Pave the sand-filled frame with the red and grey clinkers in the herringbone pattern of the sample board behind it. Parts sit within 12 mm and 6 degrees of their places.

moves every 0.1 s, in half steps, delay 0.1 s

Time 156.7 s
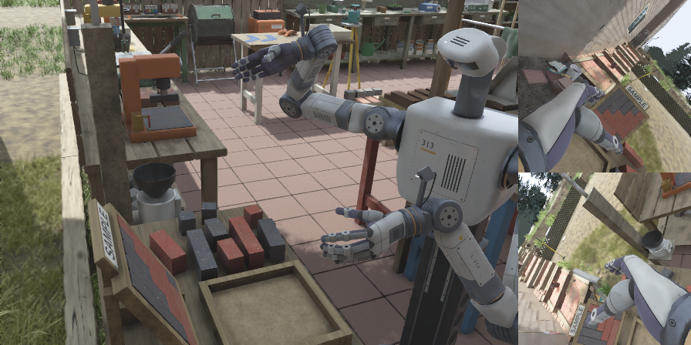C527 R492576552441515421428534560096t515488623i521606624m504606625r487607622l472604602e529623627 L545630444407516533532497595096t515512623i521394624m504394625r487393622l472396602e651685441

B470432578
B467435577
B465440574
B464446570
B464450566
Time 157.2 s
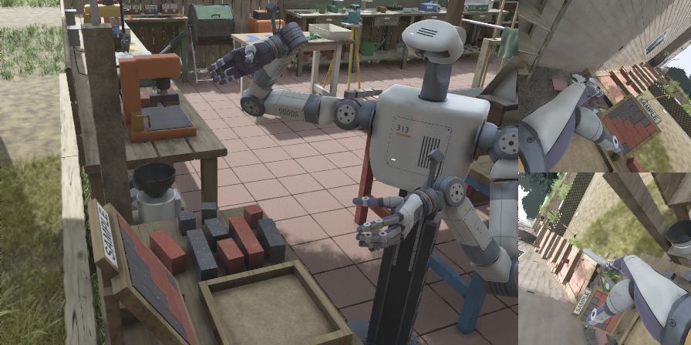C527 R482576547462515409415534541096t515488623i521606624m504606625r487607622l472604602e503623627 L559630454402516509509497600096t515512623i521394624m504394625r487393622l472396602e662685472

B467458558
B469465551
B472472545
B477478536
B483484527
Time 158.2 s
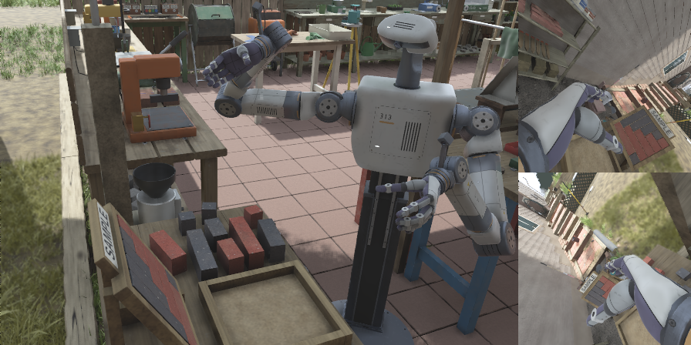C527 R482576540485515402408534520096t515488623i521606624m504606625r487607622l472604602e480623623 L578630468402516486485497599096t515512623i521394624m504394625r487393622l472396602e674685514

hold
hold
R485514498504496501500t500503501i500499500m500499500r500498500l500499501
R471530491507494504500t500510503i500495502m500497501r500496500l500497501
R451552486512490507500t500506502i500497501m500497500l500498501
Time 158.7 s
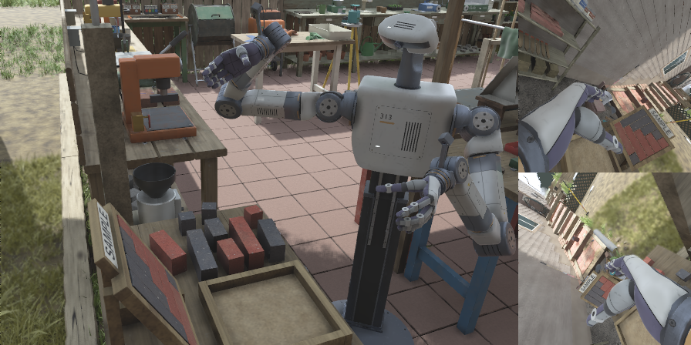C527 R479578540486518402407533519096t515491624i521604625m504605626r488604622l472603603e480627622 L578630468402516486485497599096t515512623i521394624m504394625r487393622l472396602e673685514

R438566483517486508500t500517503i500490502m500493500r500496500l500498501
R430580483520484507500t500499499i500498500m500501499r500498500
R429586481521484509500t500506501i500496501m500499500r500497500l500497502
R433590482521484511500t500494498i500502499m500498500l500501500e527580499
R433590482521484511500t500503501i500497500m500496500r500496500l500497502e527566508
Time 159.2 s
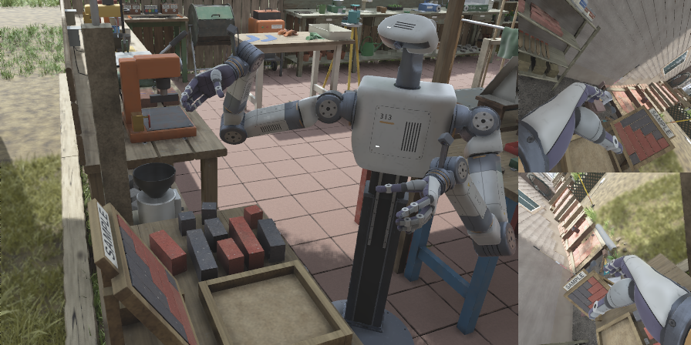C527 R465596536497531405404524511085t515500626i521598626m504602625r488600622l472600605e483646618 L578630468402516486485497599096t515512623i521394624m504394625r487393622l472396602e674685514

R431592480521482511500t500496498i500499499m500496500e526552512
R431592480521482511500t500499499i500498500m500495500r500496500l500496502
R431594480521482511500
R433592482521484511500t500502500i500498500m500499500r500497500l500497501
R435590481521484511500t500518501i500490501m500496500
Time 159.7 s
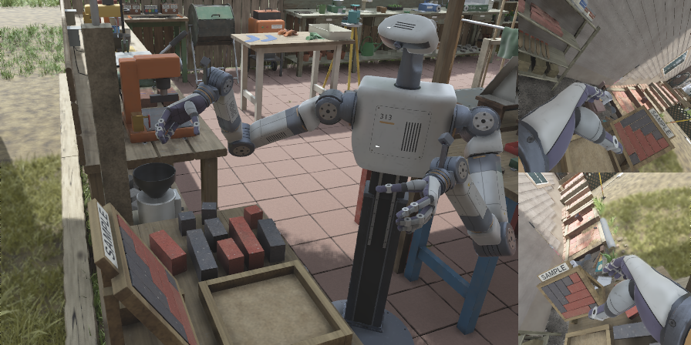C527 R446622531508550414401513498082t515498625i521595626m504595625r488595622l472596607e490660621 L578630468402516486485497599096t515512623i521394624m504394625r487393622l472396602e673685514

R437594481523484511500t500503500i500497500m500496500r500496500l500497501
R437592481521484509500t500500499i500499499m500496500r500497500
R437594481521482511500t500501499i500500499m500498500r500496500l501497501
R439594480521482511500t501520499i500490500m500494500e492484502
R442598482521484511500t500502500i500497500m500496500r500496500l500497501e489480499
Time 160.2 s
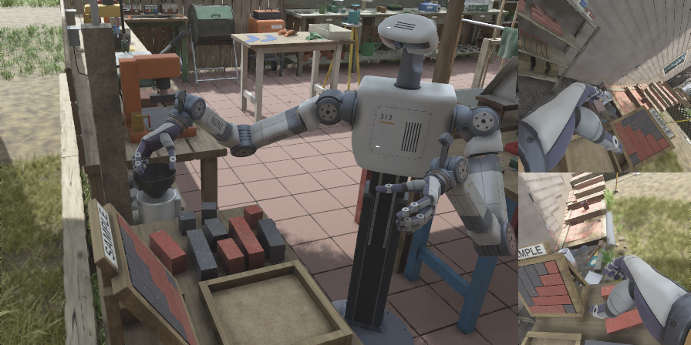C527 R431647526516567427402506484063t515510625i521588626m504590625r488590622l473592608e490660622 L578630468402516486485497599096t515512623i521394624m504394625r487393622l472396602e673685514

R442598482521484511500t500505500i500494500m500495500
R444598481521484511500t499492500i500502500m500499500l500497501
R444598481521484511500i500501500m500499500r500499500
R446598481521482511500
R448600482521482511500
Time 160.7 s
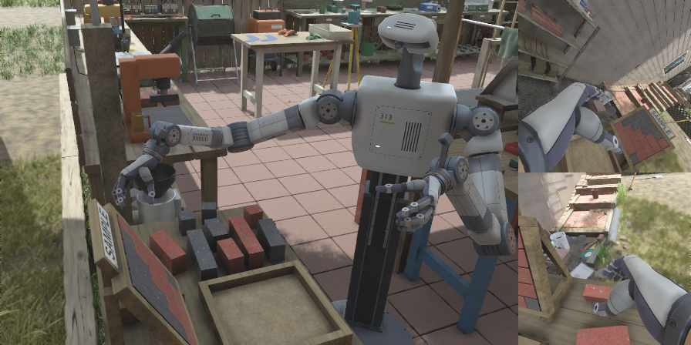C527 R417673523519580444405502469062t515509625i521586626m504586625r488587622l473588609e486655616 L578630468402516486485497599096t515512623i521394624m504394625r487393622l472396602e674685514

R452598483521484511500
R457594484517488508500
R463580485512490507500
R472560488
R482538492
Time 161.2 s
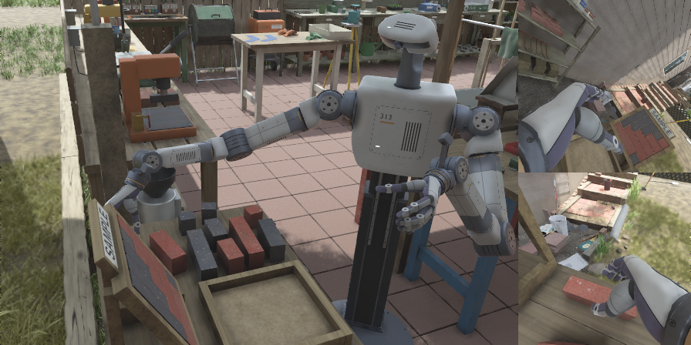C527 R407695520519588457409500459063t515508625i521586626m504586625r488587622l473588609e486656600 L578630468402516486485497599096t515512623i521394624m504394625r487393622l472396602e673685514

R491520498
R496510499
hold
hold
hold
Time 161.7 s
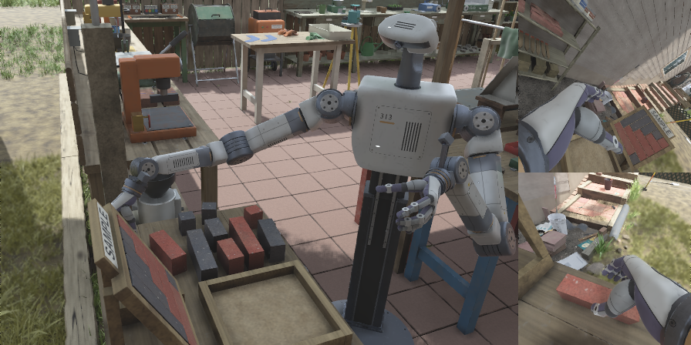C527 R405698519519588457409500460063t515508625i521586626m504586625r488587622l473588609e486657597 L578630468402516486485497599096t515512623i521394624m504394625r487393622l472396602e674685514

hold
R501514498
R503532495502500500500
R505548495
R501550498
R502544500
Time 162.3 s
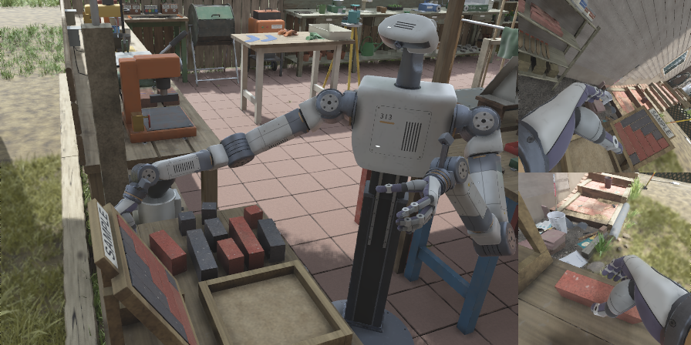C527 R406706519519588457409501460063t515508625i521586626m504586625r488587622l473588609e487659595 L578630468402516486485497599096t515512623i521394624m504394625r487393622l472396602e674685514

R500530500t500502500i500497500m500497500r500497500l500497500
R500518500t501508500i500496500
R500512500t500502500i500498500
Rt501511499i500494500m500496500
Rt500498500i500501500m499500500
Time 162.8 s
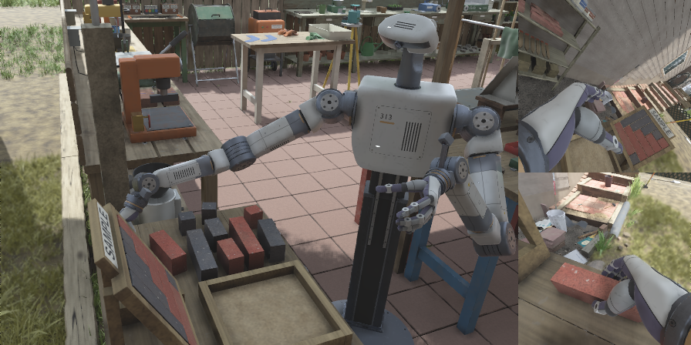C527 R406711519519588457409500460055t515513625i521583626m504583625r488584622l473585609e488660593 L578630468402516486485497599096t515512623i521394624m504394625r487393622l472396602e674685514

Ri500501500m500501500
Rt500498500i500489500m500489500r500488500l500488500
Rt500506499i500496500m500498500r500492500l500492500
Rt501521497i500491499m500496499
Rt500501499i500496499m500498499l500495500
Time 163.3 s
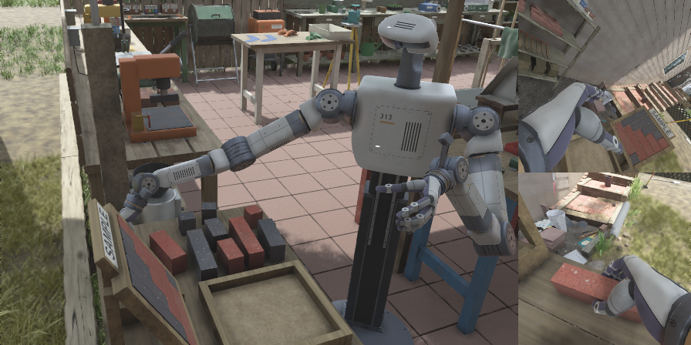C527 R406711519519588457409500460048t515514625i521577626m504578626r488576622l473577609e488660592 L578630468402516486485497599096t515512623i521394624m504394625r487393622l472396602e674685514

Rt501516498i500487498m500493499r500497499
Rt503532492i499477495m500488498r500494499l500498500
Rt504544485i499473492m500487497r500493499l500498500
Ri499475493
R502490501t504545484i499473492m501486497r500494499
R502472501m501486496
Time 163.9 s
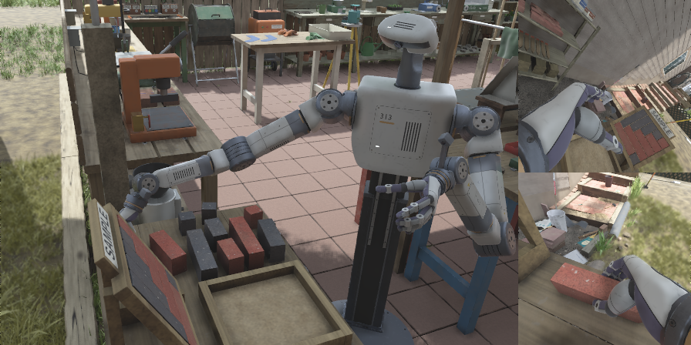C527 R406711519519588458409500459044t515516624i521574626m504575625r487575621l472575609e488660592 L578630468402516486485497599096t515512623i521394624m504394625r487393622l472396602e674685514

R502442501
R505406503t504543485i500474492m501487496l501498500
R526388512t504540487i500476493m501488496
R558392526t504537489i500478494m501489497r501495499
R591422533t503534490i500479495m500490497l500499500e508500613
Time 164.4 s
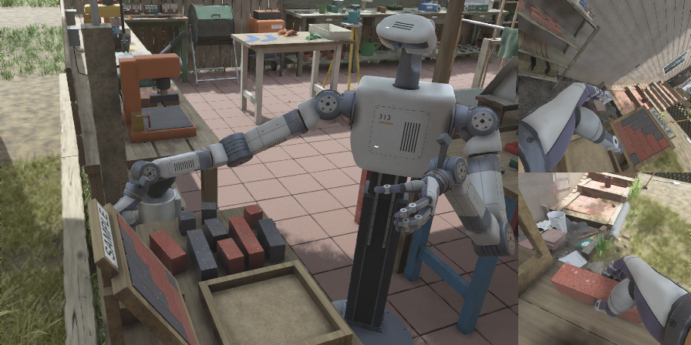C527 R407699519519589458408501460044t515516625i520574626m504575626r487575621l472575609e486658600 L577631468402517486485496599096t515512623i521394624m504394625r487393622l472396602e673685514

R608446535t503533491i500480495e524520603
R618468534t503532491r500496499
R619476532i500481495m501491497
R622482527498500500500t503531492
R624486524t503533491i500480495
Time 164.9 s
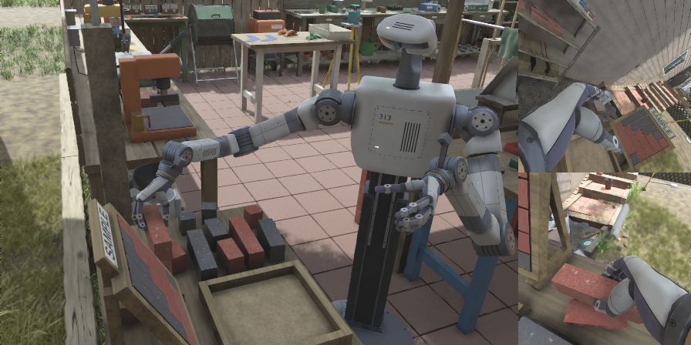C527 R436688528519589458408500460044t515515624i521574626m504575625r487575621l472575609e495665628 L577630468402517486485497599096t515512623i521394624m504394625r487393622l472396602e673685514

R620486519t504535490i500479495m501490497
R623488514500500498500
R625490505
R626490499e538528519
R624490491498500500500t503534491m500490497e531524509
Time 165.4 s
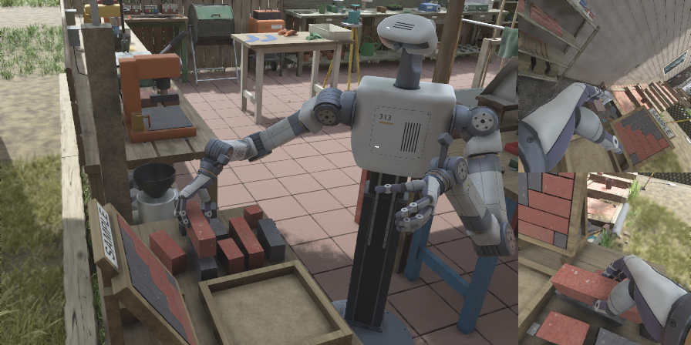C527 R463688532518589458408501461044t515515625i521574626m504574625r487575621l472575609e505672636 L578630468402517486485497599096t515512623i521394624m504394625r487393622l472396602e673685514

R624490483e522524497
R619490474e511524479
R618490462500500498500t504533491i500481495e500526461
R614490453e497528441
R608492446e498532420
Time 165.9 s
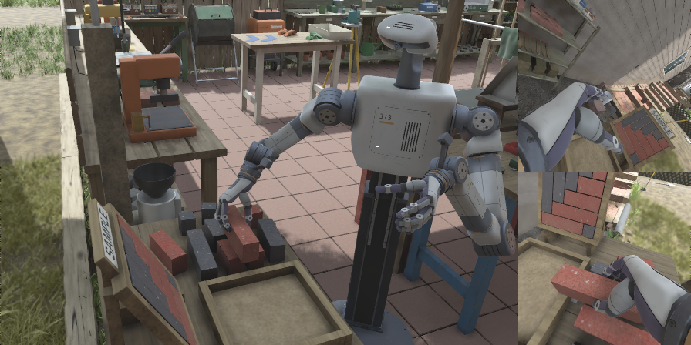C527 R493688526518589457407500462044t514515625i521574626m504574625r487575621l472575609e510679633 L578630468402516486485497599096t515512623i521394624m504394625r487393622l472396602e673685514

R602490437500500500500e502536402
R595492428e511540388
R589490420e522538377
R583492413500500498500e532534374
R577490406e540526374
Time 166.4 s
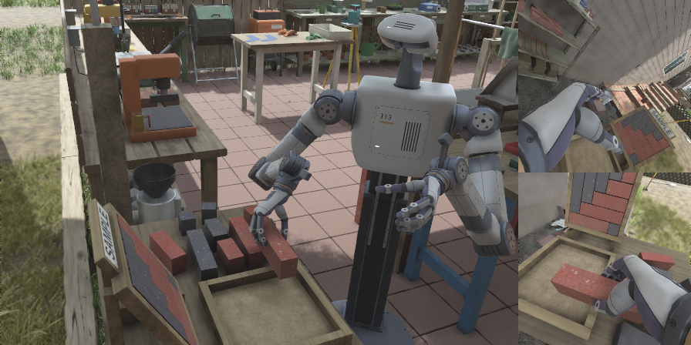C527 R518688509517589457407500463044t515515625i521574626m504574625r487575621l472575609e513688609 L578631468402517486485497599096t515512623i521394624m504394625r487393622l472396602e673685515

R570490404e543516378
R562488404e544506388
R553490408e540498399
R540488424498502500500e534494421
R529490445e525494444
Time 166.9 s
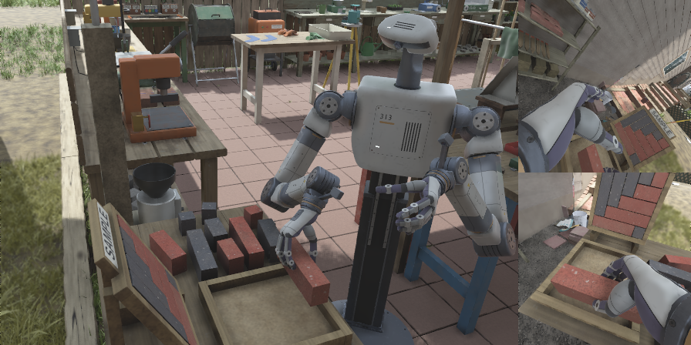C527 R536689483518589457407501463044t515515625i521574626m504574625r487575621l472575609e525692576 L578631468402516486485496599096t515512623i521394624m504394625r487393622l472396602e673685514

R516488467e514494466
R507490486e506496482
R503488495e502498491
Re501498496
hold
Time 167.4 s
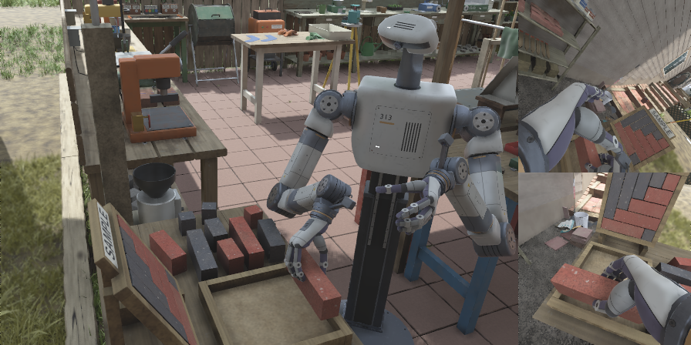C527 R539688475517589457407500464044t515515625i521574626m504574625r487575621l472575609e528691571 L578631468402516486485496599096t515512623i521394624m504394625r487393622l472396602e673685514

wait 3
R501490504
hold
R503488505
hold
R501490504
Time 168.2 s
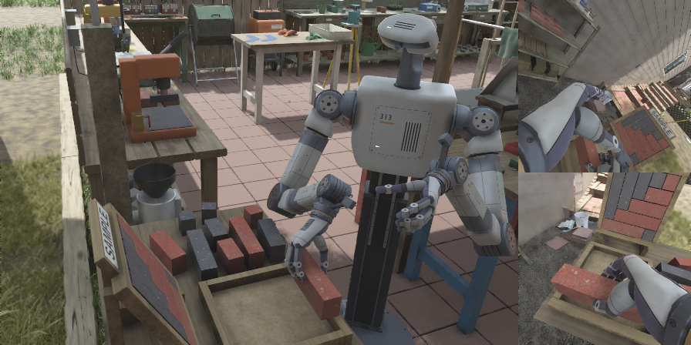C527 R539688475517588457407500464044t515515625i521574626m504574625r487575621l472575609e528691571 L578631468402516486485496599096t515512623i521394624m504394625r487393622l472396602e674685514

hold
R499494504
R499516504498498500500
R497542505496498501500
R501558504
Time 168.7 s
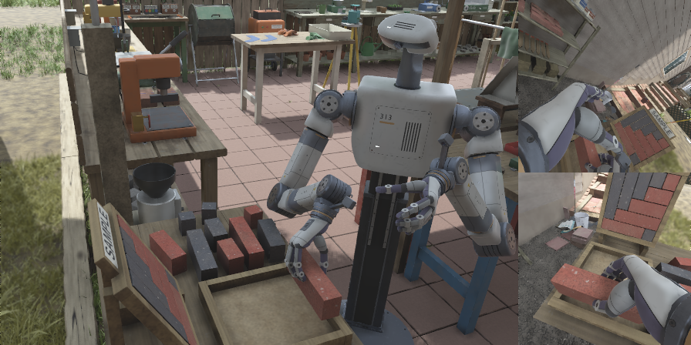C527 R539689475517588456407500463044t515515625i521574626m504574625r487575621l472575609e528691572 L578631468402516486485496599096t515512623i521394624m504394625r487393622l472396602e674685514

R503552503e502512531
R508540500e503508520
R508530500e503506514
R510518499e504506507
R507512502
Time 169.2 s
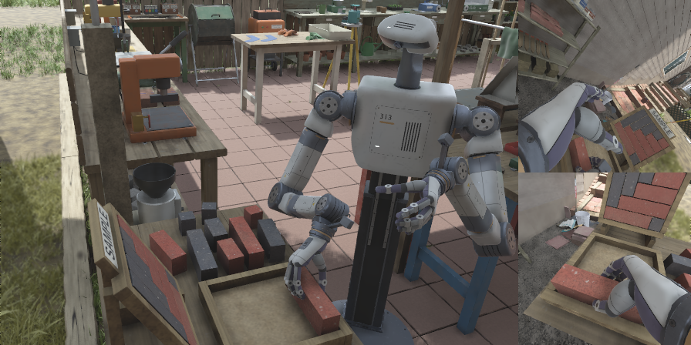C527 R540703475517588455407499463044t515515625i521574626m504574625r487575621l472575609e529694579 L578631468402516486485496599096t515512623i521394624m504394625r487393622l472396602e674685514

R503502503
R501494504500498498500
Rt504534491i499480495r501497500
R503494503500500500500
hold
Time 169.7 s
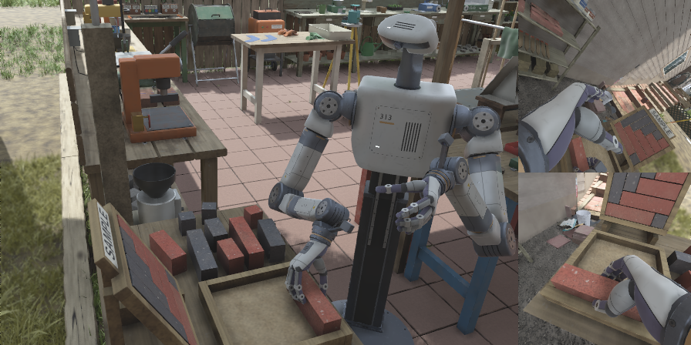C527 R541706475518588455408500462044t515515625i521574626m504574625r487575621l472574609e529695580 L578630468402516486485497599096t515512623i521394624m504394625r487393622l472396602e674685514

hold
R501492504
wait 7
R502498501t502526495i500485497m500492498
Rt501509499i500495499m500497499r500499500
Rt500499500i500501500m500501500r500501500l500501500
Rt500497500i500503500m500503500r500504500l500504500
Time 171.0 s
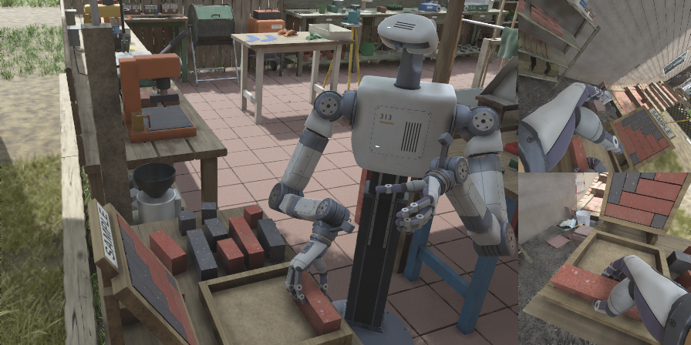C527 R541706475518588455407499462046t515514625i521575626m503575626r488575622l472575609e530695580 L578630468402516486485497599096t515512623i521394624m504394625r487393622l472396602e674685514

Rt500495500i500505500m500505500r500505500l500506500
Rt501497500i500506500m501506500r500506500l500507500
Rt500500499i500504500m501503500r500502500l500504500
Rt500503500i500501500m501500500
Rt500501500i500501500m500501500r500501500l500502500
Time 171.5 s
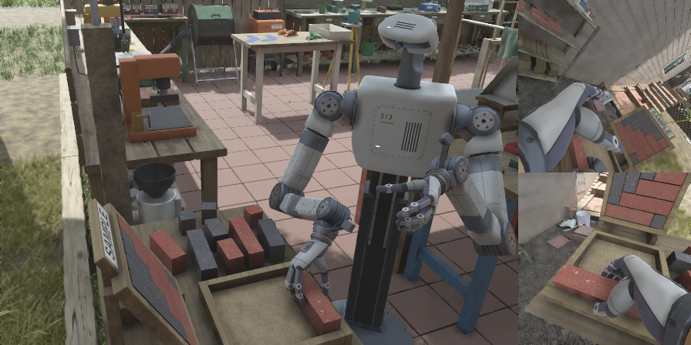C527 R541705475518588455407499462056t515511624i521581626m504581626r488581622l472582609e530695579 L578630468402516486485497599096t515512623i521394624m504394625r487393622l472396602e674685514

R500498500i500500499
R500494500t500498500i500502499m500503500r500503500l500503500
R500486498
R500480498
R500472500
R500464500
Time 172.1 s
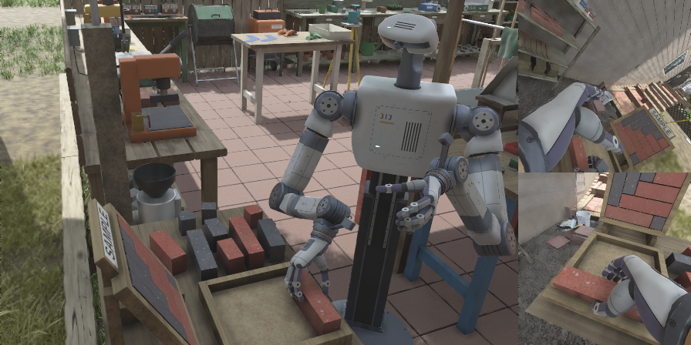C527 R541702475518588455407500462058t515510624i521583625m504584626r488583622l472586609e530694578 L578630468402516486485497599096t515512623i521394624m504394625r487393622l472396602e674685514

R500454500
R500446500
R500448500
R500458500e492488477
R500478500
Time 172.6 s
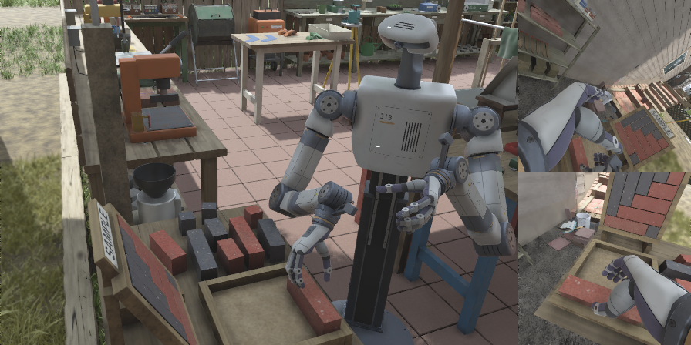C527 R541691475518588455407500462058t515510624i521583625m504584626r488584622l472586609e529692572 L578630468402516486485497599096t515512623i521394624m504394625r487393622l472396602e674685514

R500492500
hold
hold
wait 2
R498502499
hold
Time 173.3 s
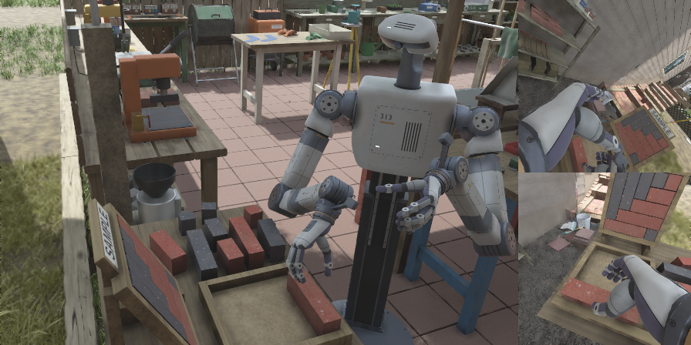C527 R541689475518588455407499462058t515510624i521583625m504584626r488584622l472586609e528691571 L578630468402516486485497599096t515512623i521394624m504394625r487393622l472396602e673685514

R500502498
hold
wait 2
B501501498
B506505493
B513510485
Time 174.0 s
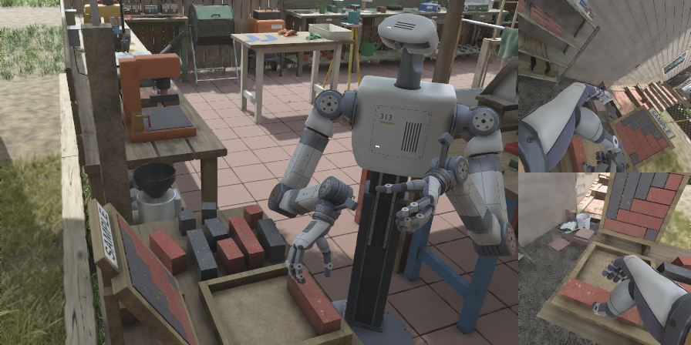C527 R540689475517588455407499463058t515510624i521583625m504584626r488584622l472586609e529691571 L577630468402516487486497599096t515512623i521394624m504394625r487393622l472396602e673685513

B520517476
B526523468
B533529460
B538534454
B542540448
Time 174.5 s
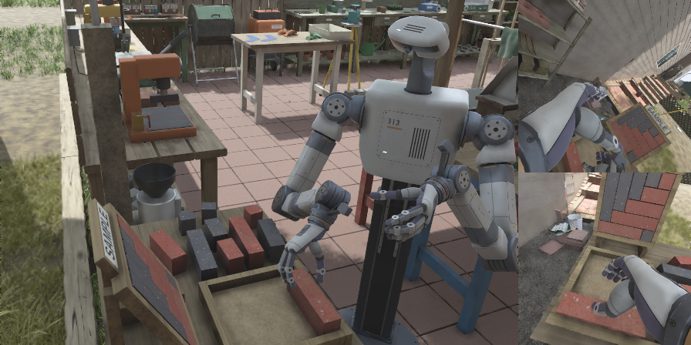C527 R533689468512588453403499474058t515510624i521583625m504584626r488584622l472586609e533691565 L569630457401516498498497600096t515512623i521394624m504394625r487393622l472396602e669685490

B544546443
B545552439
B545555437
B545559435
B541561435
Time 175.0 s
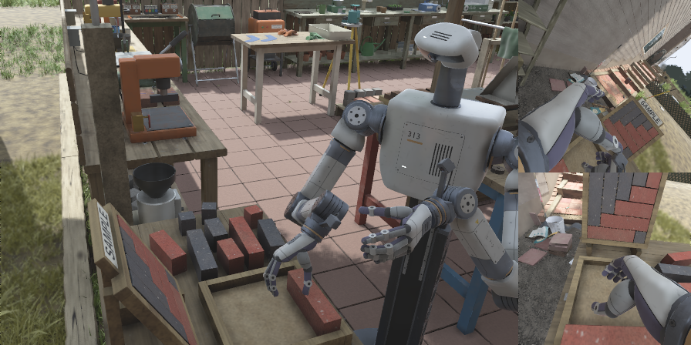C527 R523689458502588452400499495058t515510624i521583625m504584626r488584622l472586609e544691553 L556630439403516519519497598096t515512623i521394624m504394625r487393622l472396602e661685451

B538563434
B534562436
B530560440
B525558445
B520553449
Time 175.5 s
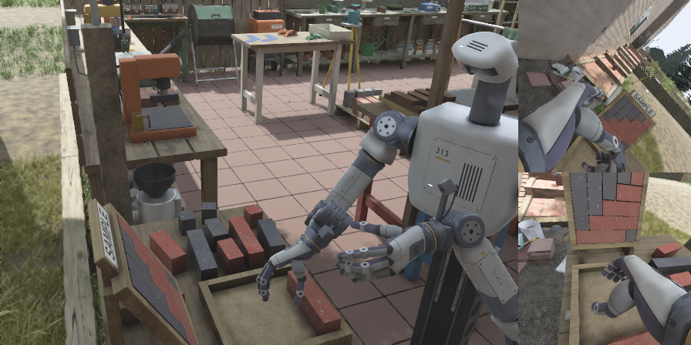C527 R519689453492588452401499516058t515510624i521583625m504584626r488584622l472586609e556691544 L547630428409516538538497592096t515512623i521394624m504394625r487393622l472396602e653685422

B516547455
B512539462
B509533469
B506524477
B503515485
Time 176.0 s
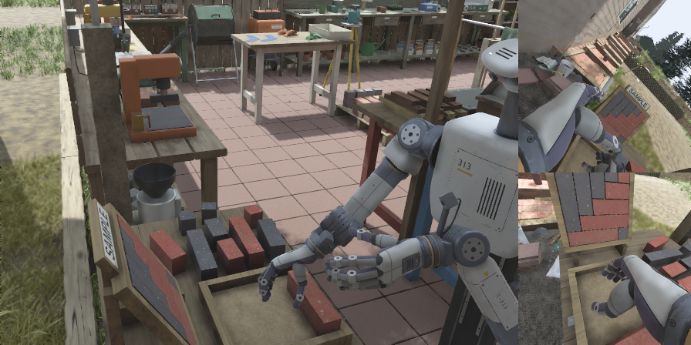C527 R519689452485588454404499529058t515510624i521583625m504584626r488584622l472586609e569691536 L543630423415516551551497586096t515512623i521394624m504394625r487393622l472396602e647685400

B501506494
hold
hold
hold
hold
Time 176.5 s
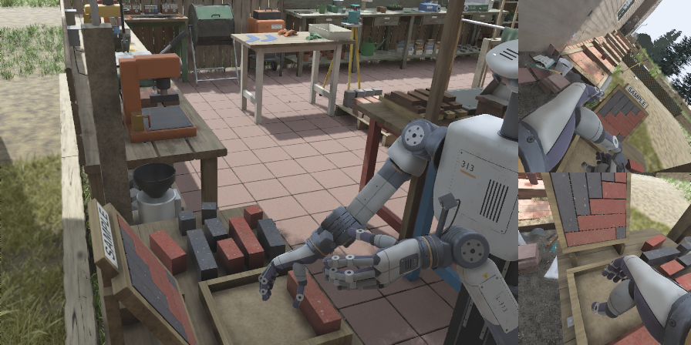C527 R519689453485588454405500531058t515510624i521583625m504584626r488584622l472586609e572691534 L543630424416516552553497585096t515512623i521394624m504394625r487393622l472396602e646685397

hold
hold
hold
R494482508504498499500
R484468518510494498500
